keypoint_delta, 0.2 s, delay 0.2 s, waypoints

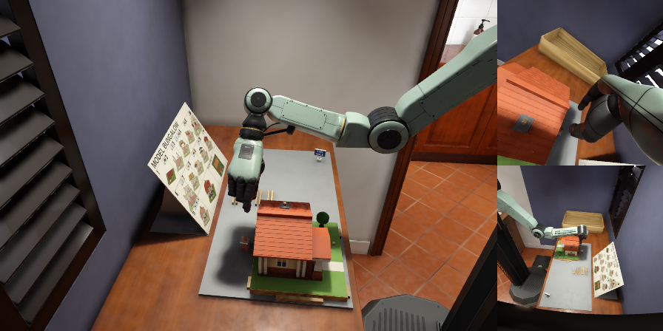R -3 610 719, -3 100 -3, -28 -4 -96, 21, tips 20 28 149, 20 84 150, 8 52 89, -13 48 80. Base. Camera 809, -1 57 82, 100 1 0

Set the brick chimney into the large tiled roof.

R485581497499500504496499495t500500500i500500499m500501500r500500501 B501500500
